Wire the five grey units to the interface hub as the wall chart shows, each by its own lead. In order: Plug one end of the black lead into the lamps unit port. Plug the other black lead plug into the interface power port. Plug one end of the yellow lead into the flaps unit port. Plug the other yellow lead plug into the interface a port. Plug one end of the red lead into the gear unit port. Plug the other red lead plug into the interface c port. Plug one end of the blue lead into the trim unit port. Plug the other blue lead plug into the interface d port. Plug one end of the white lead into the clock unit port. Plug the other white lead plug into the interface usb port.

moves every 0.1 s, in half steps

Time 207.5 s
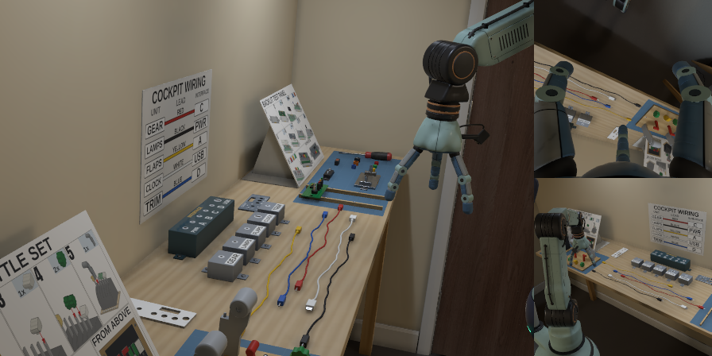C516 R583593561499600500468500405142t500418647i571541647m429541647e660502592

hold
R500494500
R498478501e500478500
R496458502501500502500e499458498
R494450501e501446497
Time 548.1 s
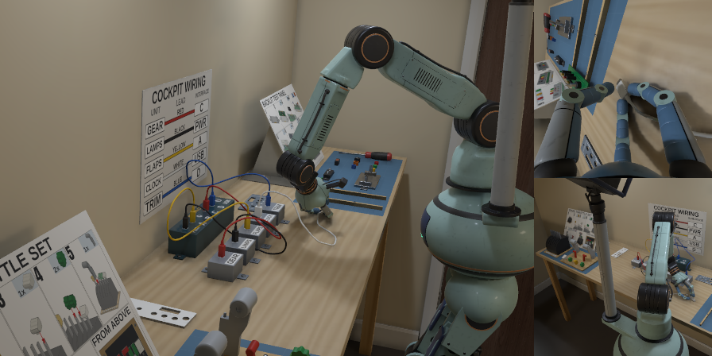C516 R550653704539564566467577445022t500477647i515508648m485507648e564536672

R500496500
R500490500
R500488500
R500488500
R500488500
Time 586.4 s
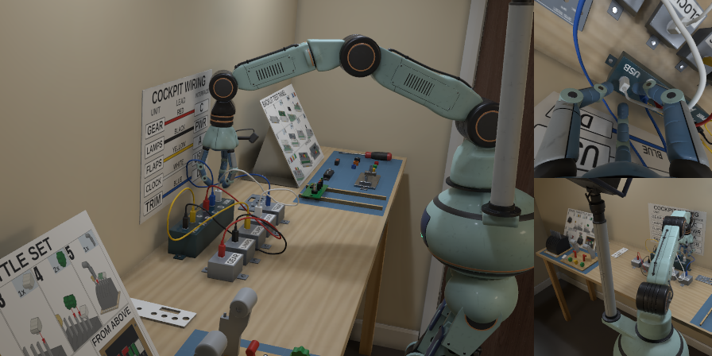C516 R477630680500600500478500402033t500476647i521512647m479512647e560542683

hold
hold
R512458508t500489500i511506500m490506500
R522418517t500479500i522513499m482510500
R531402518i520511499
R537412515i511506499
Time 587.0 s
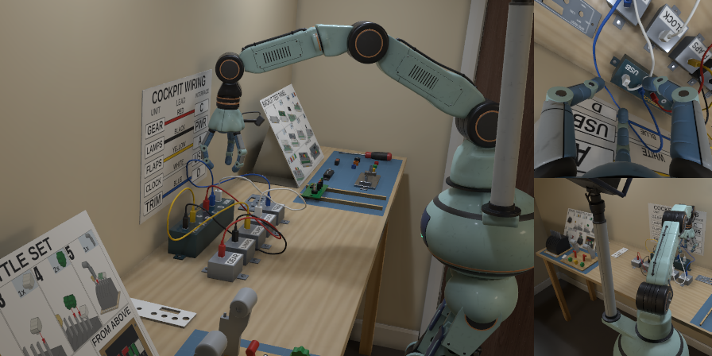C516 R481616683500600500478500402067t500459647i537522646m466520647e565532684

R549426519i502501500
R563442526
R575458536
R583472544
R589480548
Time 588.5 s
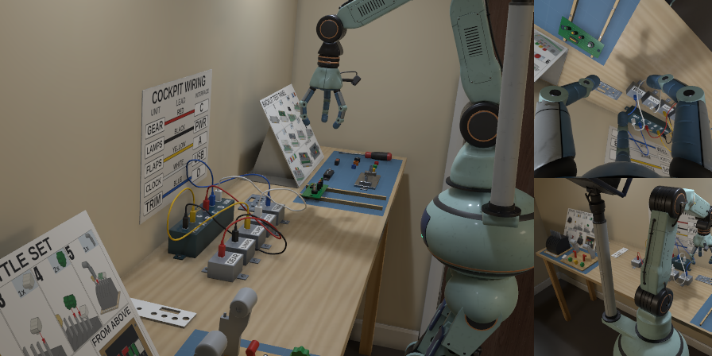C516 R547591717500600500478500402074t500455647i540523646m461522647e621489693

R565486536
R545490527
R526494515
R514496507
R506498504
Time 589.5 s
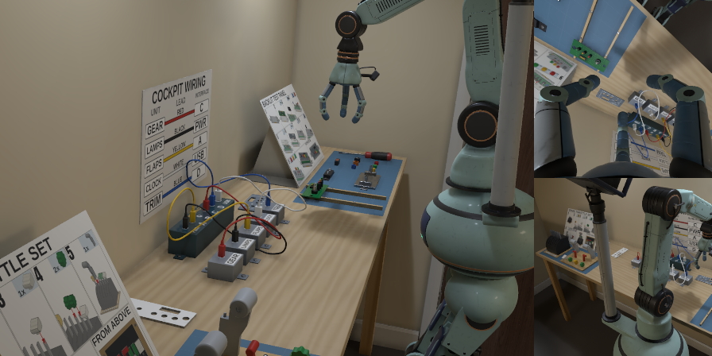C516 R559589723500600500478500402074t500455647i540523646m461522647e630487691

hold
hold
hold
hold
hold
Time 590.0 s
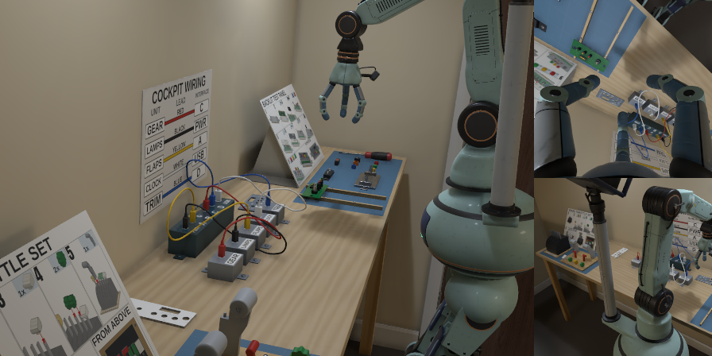C516 R559589723500600500478500402074t500455647i540523646m461522647e630487691

done
